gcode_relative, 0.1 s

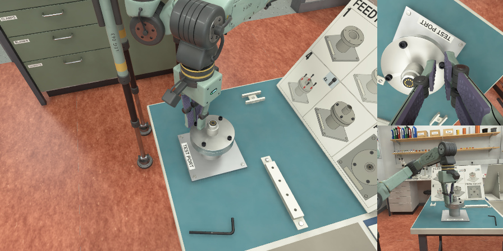R 644 62 104, 0 0 -100, -82 -57 0, 12. Base. Camera 1042 -26 591, -62 11 -78, 19 98 -2

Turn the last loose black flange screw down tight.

G91 G1 X-4.3 Y5.4 Z-0.7
M100 (base) 0.1 -0.3 0.0
